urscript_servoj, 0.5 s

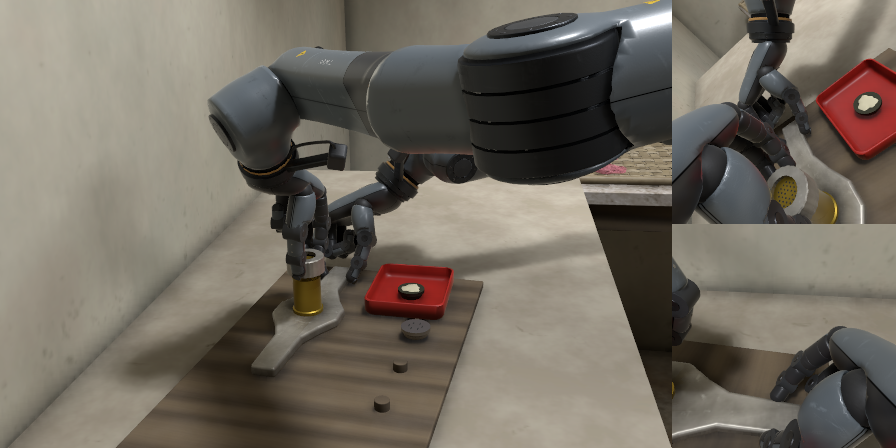R joints 48 21 -53 70 42 -43 61, 686 48 824, -9 52 -85, 100 5 -8, 14, tips 17 25 124, 25 65 124, 6 45 63, -13 42 57. L joints 63 52 -62 76 105 -58 -47, 660 162 893, 0 2 -100, -29 96 2, 38, tips 17 -17 123, 26 -72 124, 6 -72 124, -14 -43 56. Torso joints 647. Base. Camera 193 833 1230, 50 -80 -34, -85 -52 -4
servoj([0.8304, 0.3619, -0.9237, 1.2226, 0.7409, -0.7549, 1.0601]) # right
rq_move(218) # right
set_thumb([0.017, 0.025, 0.124]) # right
set_index([0.025, 0.065, 0.124]) # right
set_middle([0.006, 0.045, 0.063]) # right
set_ring([-0.013, 0.042, 0.057]) # right
servoj([1.0998, 0.8998, -1.0775, 1.3211, 1.8290, -1.0210, -0.8126]) # left
rq_move(153) # left
set_thumb([0.017, -0.017, 0.123]) # left
set_index([0.026, -0.072, 0.124]) # left
set_middle([0.006, -0.072, 0.124]) # left
set_ring([-0.014, -0.043, 0.056]) # left
set_torso([0.647])
set_base([0.000, 0.000, 0.0000])

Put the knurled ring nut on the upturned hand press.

servoj([0.8317, 0.3589, -0.9259, 1.2145, 0.7458, -0.7470, 1.0505]) # right
rq_move(255) # right
set_thumb([0.020, 0.051, 0.115]) # right
set_index([0.023, 0.041, 0.115]) # right
set_ring([-0.013, 0.042, 0.058]) # right
servoj([1.1623, 0.7048, -0.9959, 0.9782, 1.9287, -1.3545, -1.3184]) # left
rq_move(194) # left
set_thumb([0.019, -0.035, 0.120]) # left
set_index([0.026, -0.066, 0.123]) # left
set_middle([0.005, -0.066, 0.123]) # left
set_ring([-0.013, -0.043, 0.056]) # left
set_base([0.000, 0.000, -0.0003])
